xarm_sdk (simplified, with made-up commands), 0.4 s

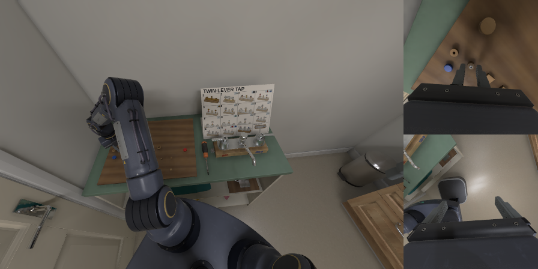R 331 -349 1287, 0 0 -100, 0 -100 0, 110. L 244 633 900, 0 0 -100, 92 -39 0, 24. Base. Head 25 52. Camera 40 33 1582, 56 26 -78, 43 -90 0
right.set_servo_cartesian([331.5, -349.4, 1286.8, -179.9, 0.1, -0.1])
right.set_gripper_position(850)
left.set_servo_cartesian([244.0, 633.2, 900.3, -180.0, -0.1, 67.3])
left.set_gripper_position(189)
base.move(0.0, 0.0, 0.0)
head.move(25.3, 51.6)

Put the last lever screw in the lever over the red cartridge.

right.set_servo_cartesian([331.4, -349.4, 1286.8, -179.9, 0.0, -0.1])
left.set_servo_cartesian([244.7, 633.0, 893.6, -179.9, 0.0, 67.2])
left.set_gripper_position(3)
